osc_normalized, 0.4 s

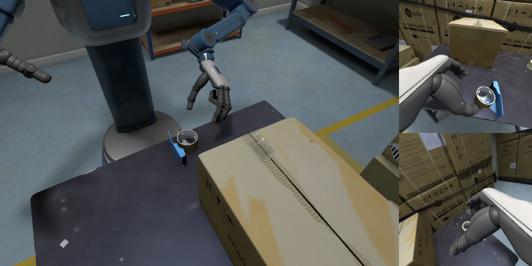R 654 -289 1208, 63 52 -58, 66 -75 4, 136, tips 21 -15 175, 30 148 177, 6 149 178, -18 150 173, -40 147 146. L 539 201 874, 32 -55 -77, -88 -47 -3, 104, tips 21 -4 177, 33 -129 178, 9 -129 178, -14 -57 94, -30 -55 84. Camera 1172 -102 1521, -61 28 -74, 43 90 -1

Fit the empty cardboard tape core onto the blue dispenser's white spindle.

[0.000, 0.000, 0.000, 0.000, 0.000, 0.000, -1.00, 0.000, 0.000, 0.000, 0.000, 0.000, 0.000, 0.000, 0.000, 0.000, 0.000, 0.000, 0.000, 0.000, 0.000, 0.000, -0.023, 0.063, 0.012, 0.000, 0.000, 0.000, -0.52, 0.000, 0.000, 0.000, 0.000, 0.000, 0.000, 0.000, 0.000, 0.000, 0.000, 0.000, 0.000, 0.000, 0.000, 0.000]
